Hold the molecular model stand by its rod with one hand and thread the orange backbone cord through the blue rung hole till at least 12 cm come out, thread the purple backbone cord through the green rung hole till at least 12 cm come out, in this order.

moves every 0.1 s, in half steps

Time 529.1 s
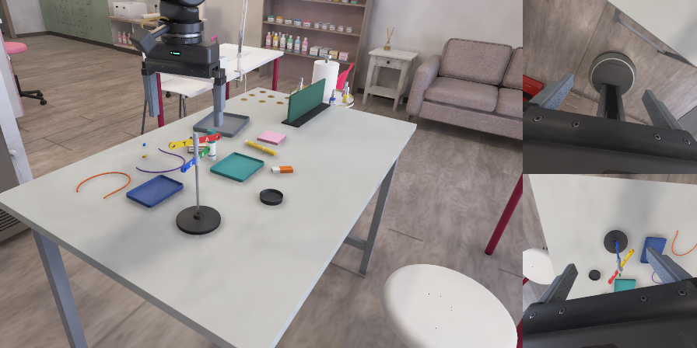C529 R469558400500600500403500526110e492472345 L356549382500600500597500474110e301462403

hold
B501500497
B503500488
B506500476
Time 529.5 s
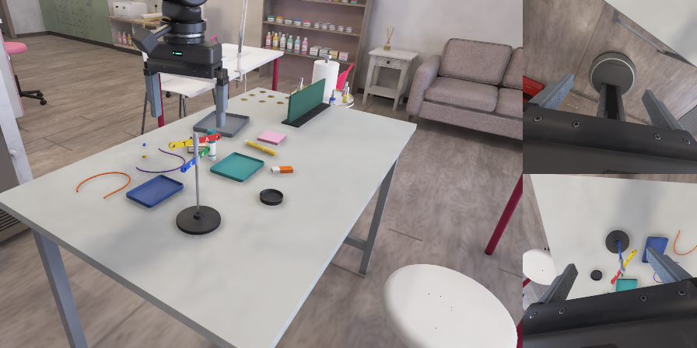C529 R471558398500600500404500528110e493472344 L358549383500600500596500472110e302462404

B510500464
R506502498 L506500501 B513499453
B515499443
B518499434
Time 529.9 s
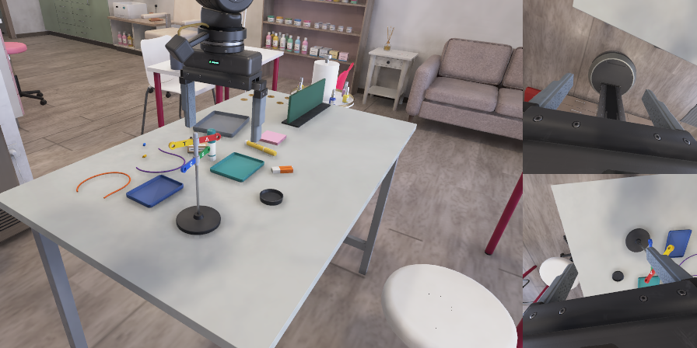C529 R489559386500600500409500542110e501472331 L374549388500600500591500458110e320462416

B520499430
B521499422
R501500498 L503500500 B521498419
B522498418
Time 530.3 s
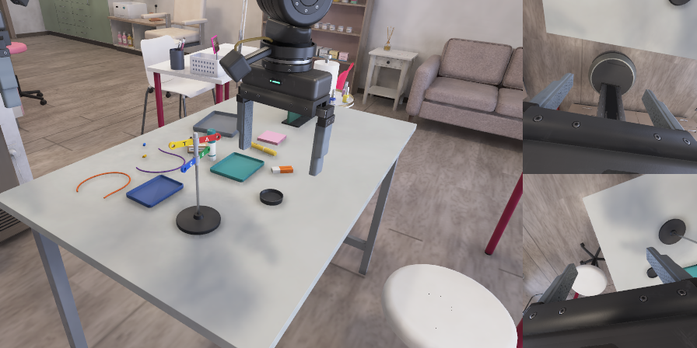C529 R511559362500600500421500561110e511472307 L400549390500600500579500439110e352462429

B523498418
B522498422
B520498427
R497498501 B518499432
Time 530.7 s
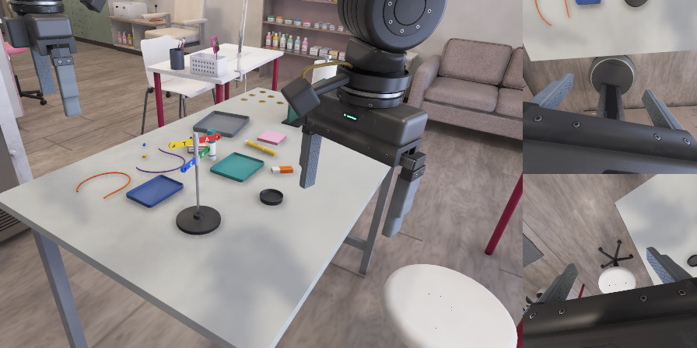C529 R528559335500600500436500577110e515472280 L426549386500600500564500423110e389462435

B516499440
B514499448
R498498501 L496500501 B512499458
B508499470
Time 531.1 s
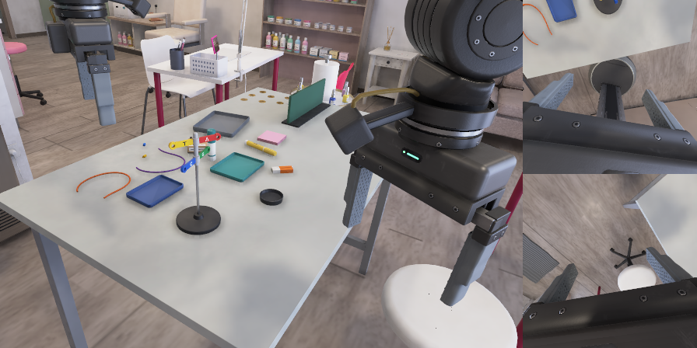C529 R535559316500600500448500585110e514472262 L441549381500600500552500415110e414462435

B505500482
R495498503
R495498503 L496498501
hold
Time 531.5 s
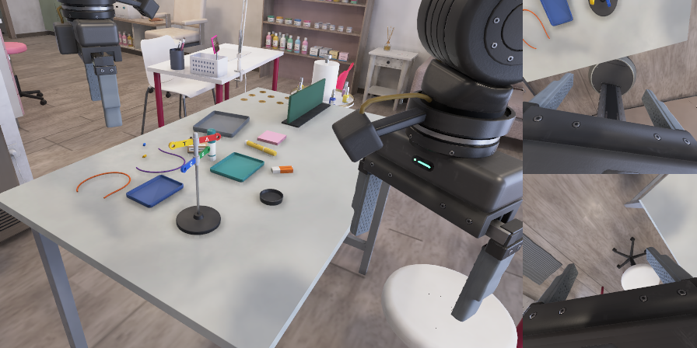C529 R536558313500600500449500586110e514472259 L443549381500600500550500414110e418462434

hold
hold
hold
E511500
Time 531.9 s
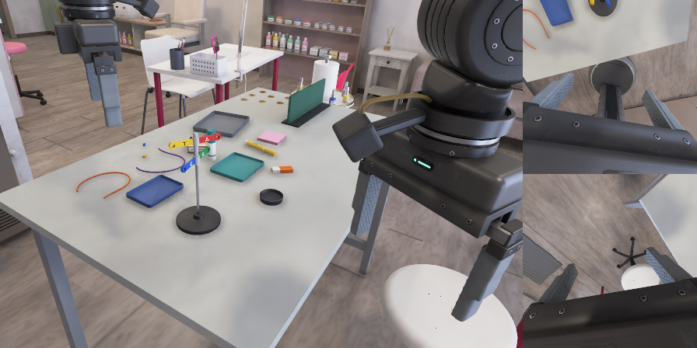C529 R536559313500600500449500586110e514472259 L443549381500600500550500414110e418462434

E536500
E571500
E604500
E626501
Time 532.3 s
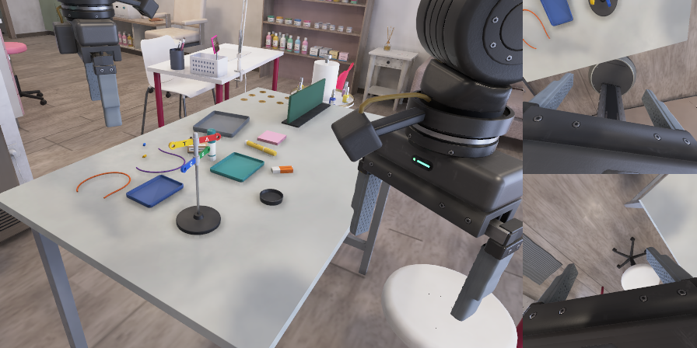C529 R536558313500600500449500586110e514472259 L443549381500600500550500414110e418462434

E634501
E627501
E604500
E568500
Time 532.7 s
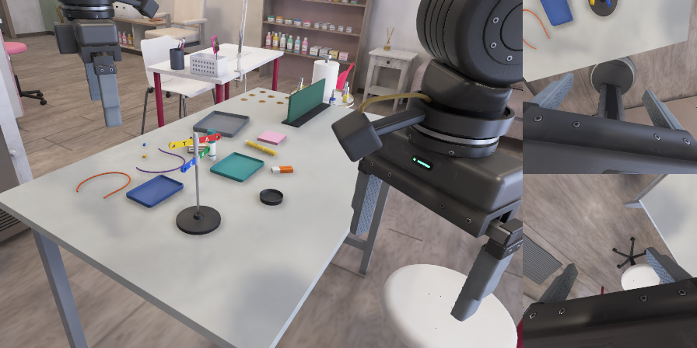C529 R536558313500600500449500586110e514472259 L443549381500600500550500414110e418462434

hold
hold
hold
hold
hold
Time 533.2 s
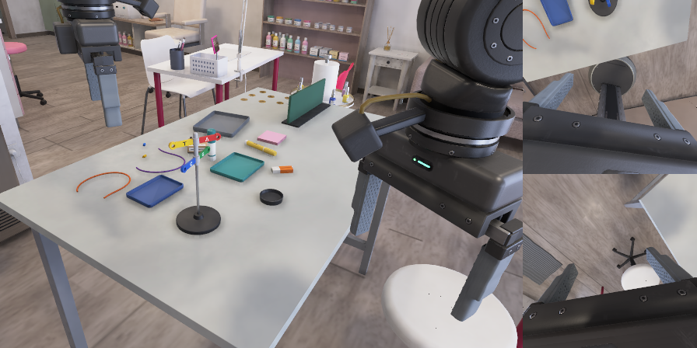C529 R536558313500600500449500586110e514472259 L443549381500600500550500414110e418462434

hold
R486510520509478495496 L494512513500460500494e488486503
R473520537517456490492 L489524528500422500488e480492514
R464526549524442486500 L485530537500398500500e479508524
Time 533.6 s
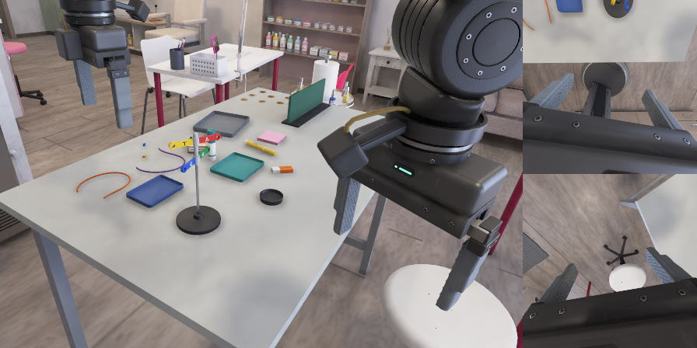C529 R533561318503600507434497575102e514473257 L442552384500600500575500434110e416461435

R464526549523442484489 L483530538500398500482e482524532
R464526549524440481500 L485532537500396500500e483526531
R464526549522442478496 L485532537500396500481e482524529
R466526548521444476500 L484532535500396500500e482524529
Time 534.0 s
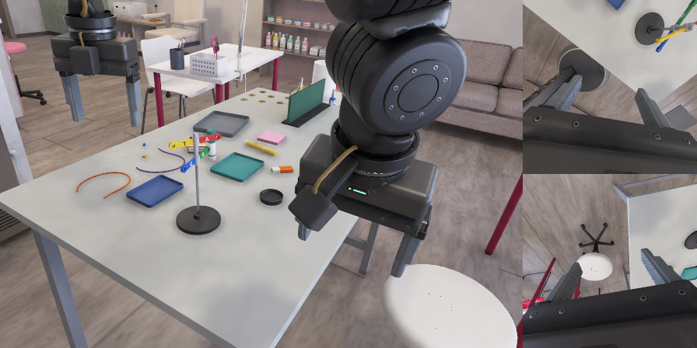C529 R526566328510596525410498543094e515477253 L439558391500600500600500499085e413465441

R464526549519444473496 L484530535500396500494e481524530
R464524549518444471500 L485530537500396500500e480524528
R463524547517446469497 L485532537500396500494
R466524548516448467500 L485532537500396500500
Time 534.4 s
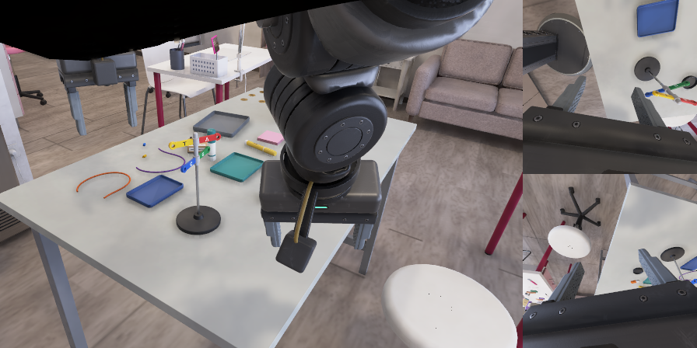C529 R519571337517590541401515508087e517482253 L436564398500600499577501564073e409470447

R465524546516448465496 L486532536502396499494
R465524546515450463500 L485530534502396499500e478522522
R463524547515452459496 L484530535500396500494e476524521
R464524549514452457500 L485530537500396500500e472522524
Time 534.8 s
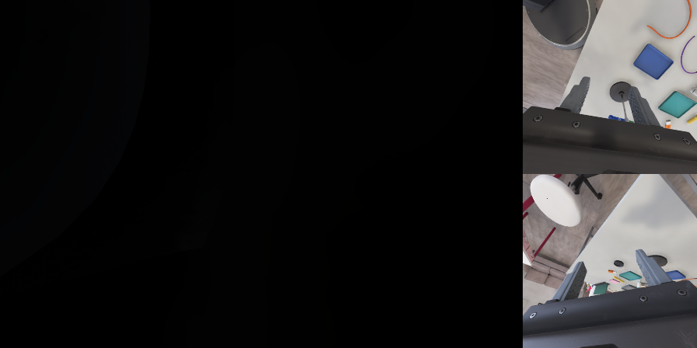C529 R512576346523580556411540479079e519491256 L433570405500600500517500599061e404476452

R463522547513454455496 L485532537500396500494e473526525
R463524548510456454500 L485532537500396500500e474526523
R463524548510458450496 L485532537500394500494e473526521
R465522546509460448500 L485532537500396500500
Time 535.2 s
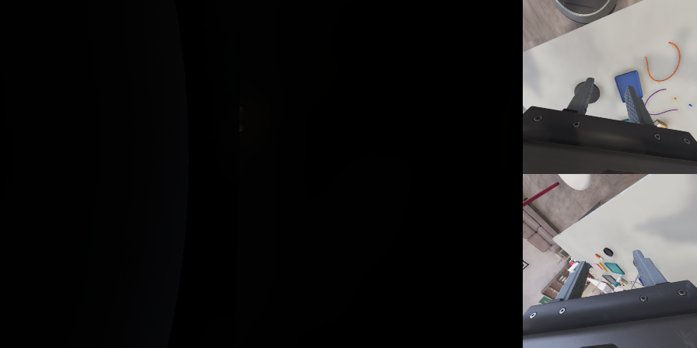C529 R505580356528568568438567459071e520503260 L430577412500600500449500586049e399481457

R462522546511460447496 L485532537500396500494
R463520547510462446500e492610498 L484530535500396500500
R464522545510466446496 L485530534501396502494
R464520545509470444500 L485530534501398502500
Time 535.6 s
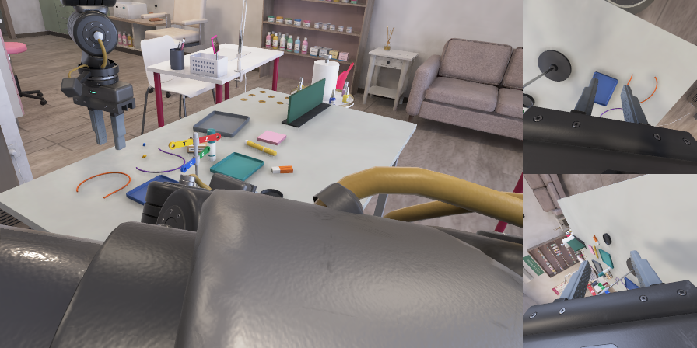C529 R497585365531553579476585452063e519523261 L427583419500600500406500533037e393486461

R465522544509472444496 L486530536500400500494e472522512
R467520545506474440500 L484530535502398499500
R467518545508476439496e454612536 L485530537502396499494
R464518545507478438500e450600546 L485532534500396500500
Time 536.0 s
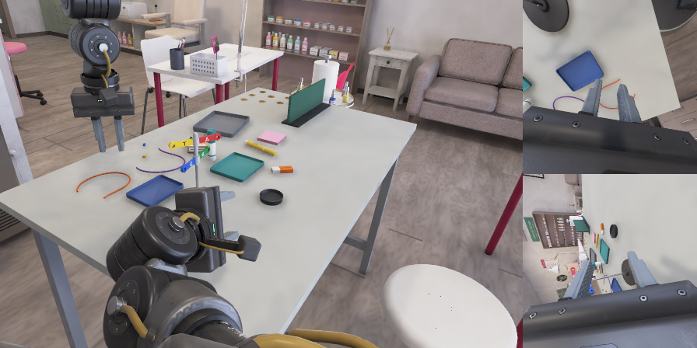C529 R491589373534537586518587455055e512546265 L424589426500600500406500465025e387491464

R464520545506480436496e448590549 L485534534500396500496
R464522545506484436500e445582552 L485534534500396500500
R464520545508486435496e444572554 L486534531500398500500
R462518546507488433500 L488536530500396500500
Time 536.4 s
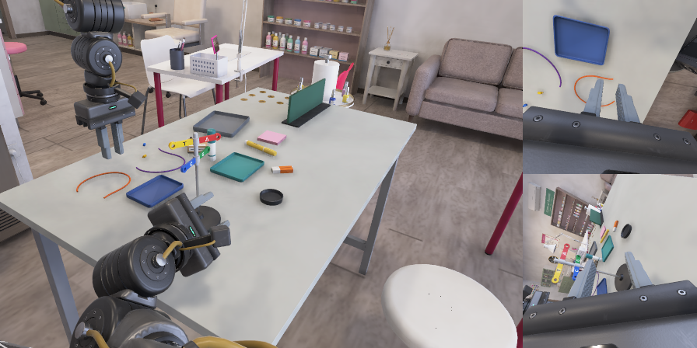C529 R484593382536519591558572462047e502561275 L421595433500600500451500413021e381496466

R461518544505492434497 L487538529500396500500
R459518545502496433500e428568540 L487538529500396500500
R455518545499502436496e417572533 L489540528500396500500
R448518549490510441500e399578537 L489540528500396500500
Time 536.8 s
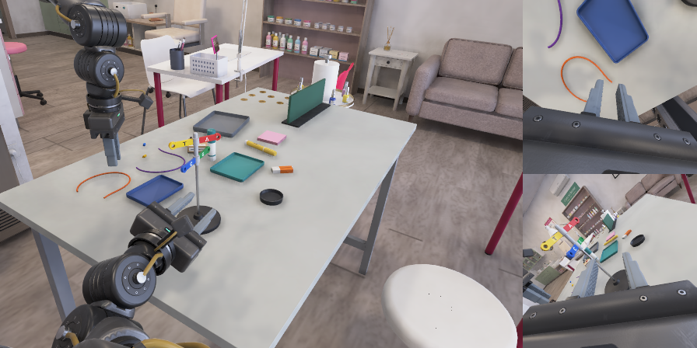C529 R475597391539501592584541464040e489574283 L419603438500600500520500402021e376502468

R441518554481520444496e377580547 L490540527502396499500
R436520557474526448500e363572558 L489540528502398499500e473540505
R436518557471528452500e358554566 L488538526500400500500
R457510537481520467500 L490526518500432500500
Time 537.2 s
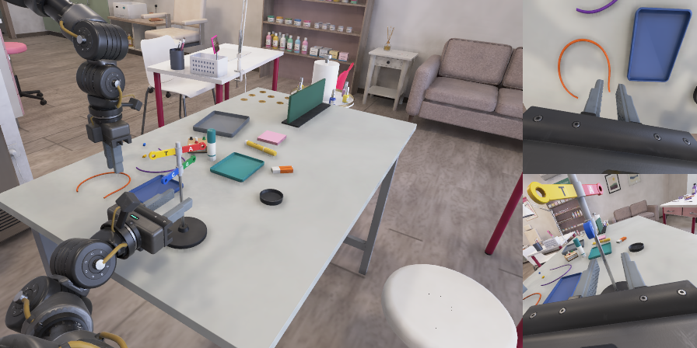C529 R464600402554500584584504446036e464588294 L417611444500600500577500436021e372509468

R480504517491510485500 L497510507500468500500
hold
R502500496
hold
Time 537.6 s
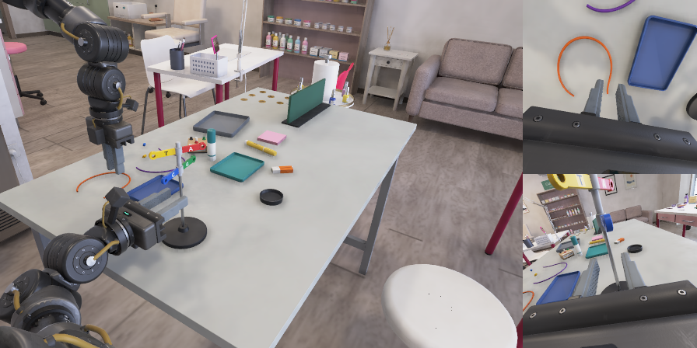C529 R463600402556500583583500444036e458589297 L417611444500600500581500442021e371510468

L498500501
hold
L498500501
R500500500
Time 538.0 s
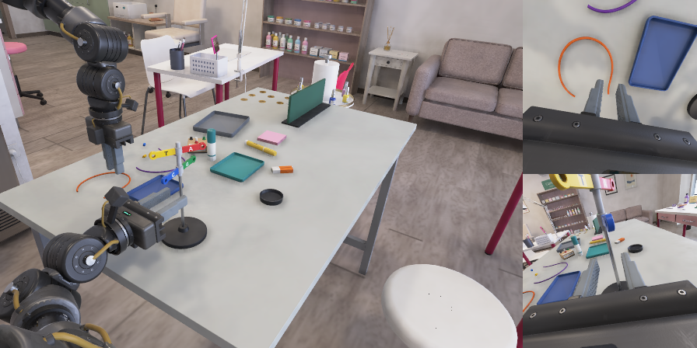C529 R462600403556500583583500444036e458589297 L416612444500600500581500442021e371510468

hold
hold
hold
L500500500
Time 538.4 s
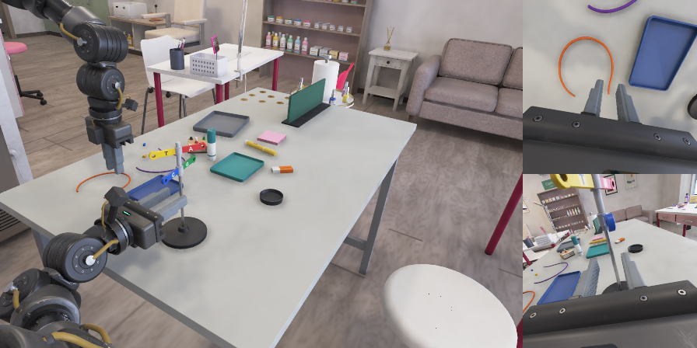C529 R462600403556500583583500444036e458589297 L416612444500600500581500441021e371510468

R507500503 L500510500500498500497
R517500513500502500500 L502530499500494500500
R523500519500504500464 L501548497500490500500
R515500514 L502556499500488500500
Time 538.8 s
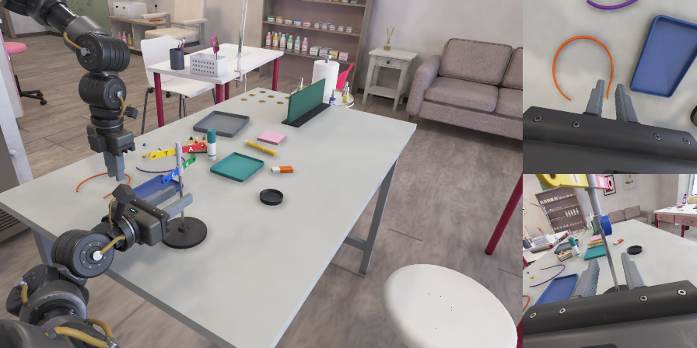C529 R465600405557500582582500443034e458588299 L417618444499600500584500445018e372513468

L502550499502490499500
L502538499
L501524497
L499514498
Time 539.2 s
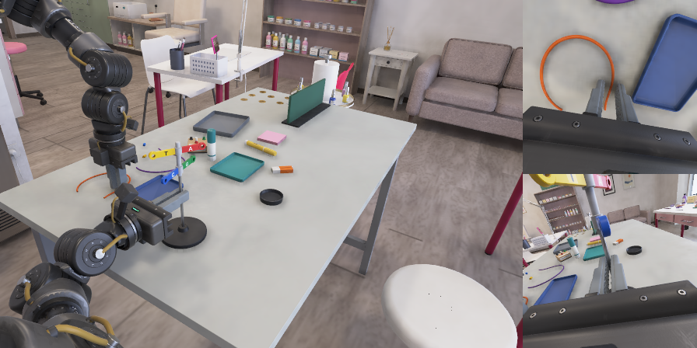C529 R466601406557500582582500443006e458588299 L417625444500600500585500448018e374519467

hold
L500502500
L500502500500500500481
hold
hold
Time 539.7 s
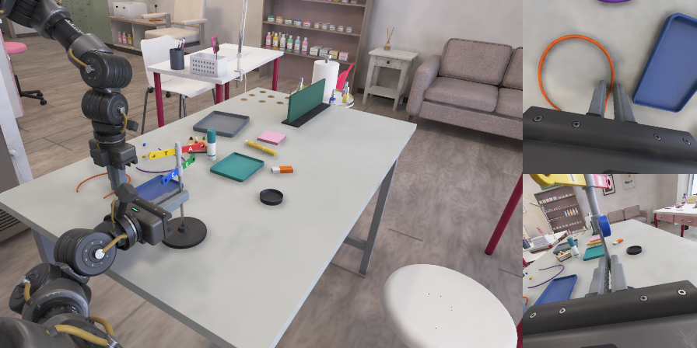C529 R466601406557500582582500443006e458588299 L417625444500600500585500448006e374519467

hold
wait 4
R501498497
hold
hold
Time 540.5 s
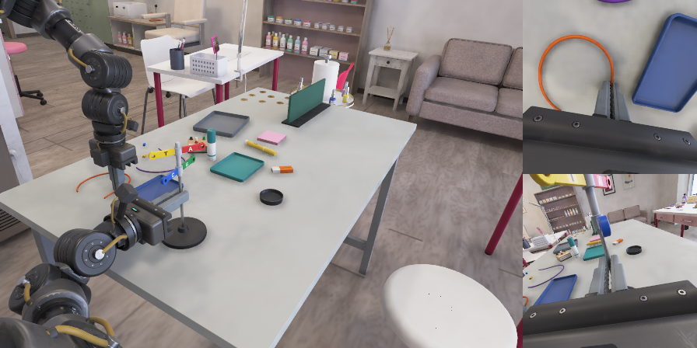C529 R466601405557500582582500443006e458588299 L417625444500600500585500448003e374519467

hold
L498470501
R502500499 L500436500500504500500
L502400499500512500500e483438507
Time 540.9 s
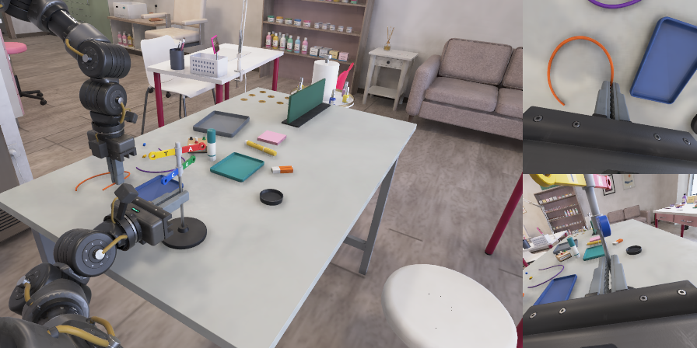C529 R466601405557500582582500443006e458588299 L417618444500600500585500447003e372516468

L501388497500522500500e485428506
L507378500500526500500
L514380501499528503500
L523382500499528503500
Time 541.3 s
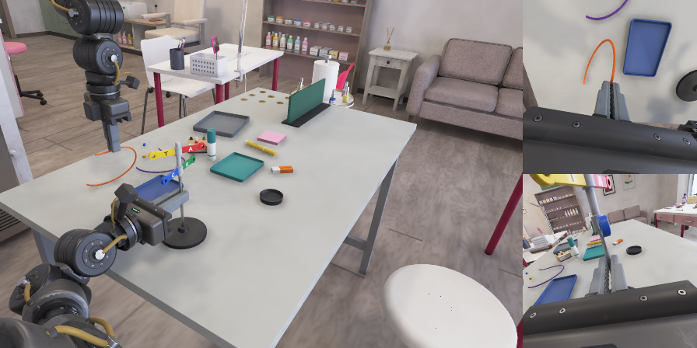C529 R466601405557500582582500443006e458588299 L418595444500600500574500433003e369502469

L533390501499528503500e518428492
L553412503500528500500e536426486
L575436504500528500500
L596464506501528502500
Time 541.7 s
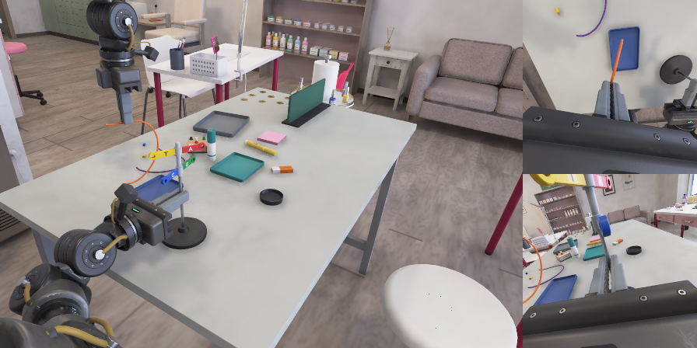C529 R466601405557500582582500443006e458588299 L429579445500600500560500420003e375490466

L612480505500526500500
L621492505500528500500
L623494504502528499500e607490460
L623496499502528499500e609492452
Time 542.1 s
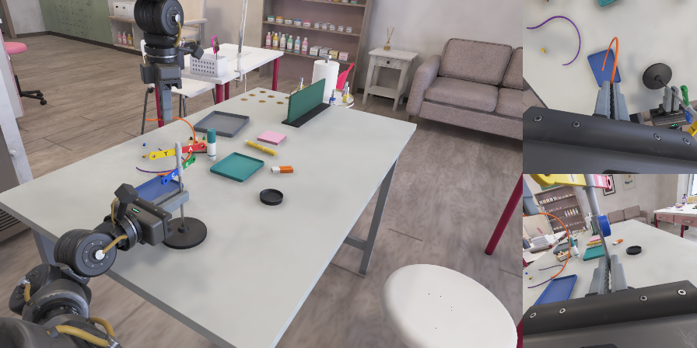C529 R466601405557500582582500443006e458588299 L453577446499600500544500410003e395487460

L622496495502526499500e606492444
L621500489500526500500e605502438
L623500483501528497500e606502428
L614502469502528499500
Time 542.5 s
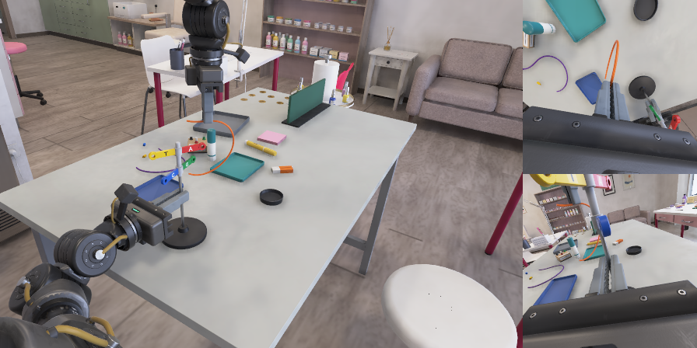C529 R466601405557500582582500443006e458588299 L476577443500600499527500404003e416487448

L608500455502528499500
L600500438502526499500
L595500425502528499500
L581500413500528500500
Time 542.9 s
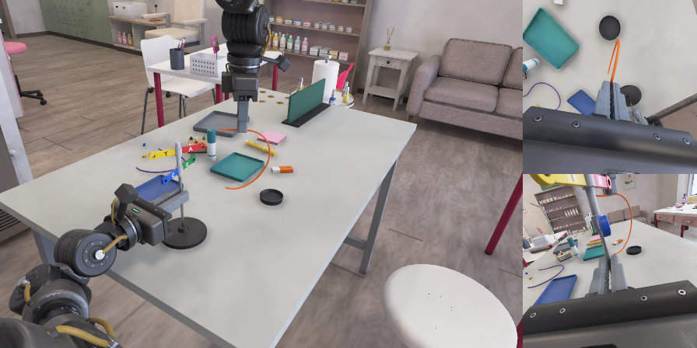C529 R466601405557500582582500443006e458588299 L496577431500600500509500400003e434489431

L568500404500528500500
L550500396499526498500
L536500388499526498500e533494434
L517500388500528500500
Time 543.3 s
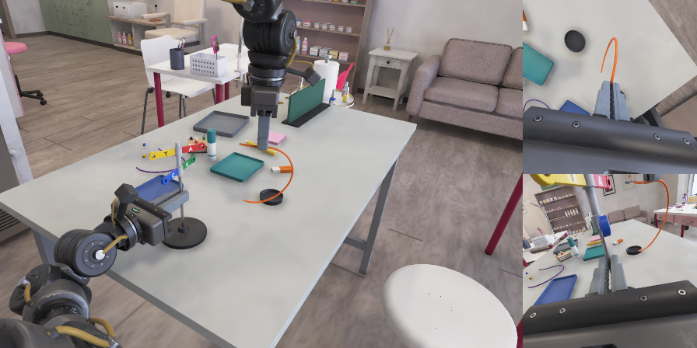C529 R466601405557500582582500443006e458588299 L505577410500600500490500400003e444490415

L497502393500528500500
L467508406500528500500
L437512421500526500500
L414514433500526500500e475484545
